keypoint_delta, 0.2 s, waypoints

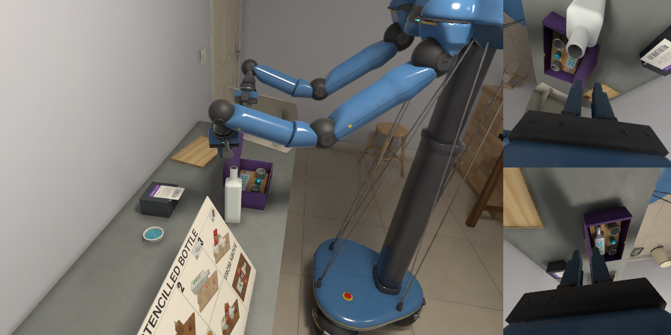R -7 526 1311, -7 91 -40, 98 0 -18, 20. L -65 517 965, 3 86 51, -100 6 -6, 21. Base. Camera 773, 3 51 86, 100 -5 0

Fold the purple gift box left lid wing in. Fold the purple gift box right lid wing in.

R501500500 L489504502510509485510515467 B500500499
